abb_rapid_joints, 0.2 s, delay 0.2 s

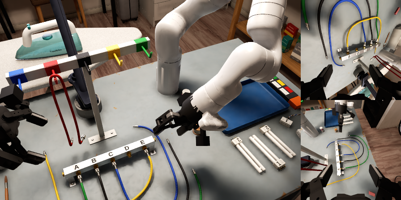R joints -7 -9 3 123 -45 68 101, 338 -177 344, 20 63 -75, 95 -31 -1, 85. L joints -31 40 -57 112 0 52 -11, 352 136 168, -31 -47 -83, -10 -85 51, 85. Camera 713 -136 779, -59 34 -73, 51 86 -1
T_ROB_R: MoveAbsJ [-7.5,-9.2,3.2,123.0,-44.6,68.0,100.8], vmax, fine, tool0;
T_ROB_R: g_MoveTo 85.3;
T_ROB_L: MoveAbsJ [-30.6,40.0,-57.3,111.8,-0.5,51.7,-10.8], vmax, fine, tool0;
T_ROB_L: g_MoveTo 85.1;

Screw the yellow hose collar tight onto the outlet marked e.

T_ROB_R: MoveAbsJ [-7.5,-9.3,3.3,123.0,-44.7,68.0,100.9], vmax, fine, tool0;
T_ROB_R: g_MoveTo 85.4;
T_ROB_L: MoveAbsJ [-28.5,37.2,-56.7,109.9,-0.6,54.7,-13.6], vmax, fine, tool0;
